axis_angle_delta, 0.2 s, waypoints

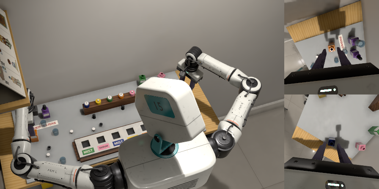R 514 -340 111, 0 0 -100, 91 42 0, 47. L 515 440 111, 0 0 -100, 99 -15 0, 47. Base. Camera -544 404 1728, 54 -26 -80, -35 -94 7

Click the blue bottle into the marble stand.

right position: 0.0 0.0 -1.1
base: 0.0 0.0 0.0
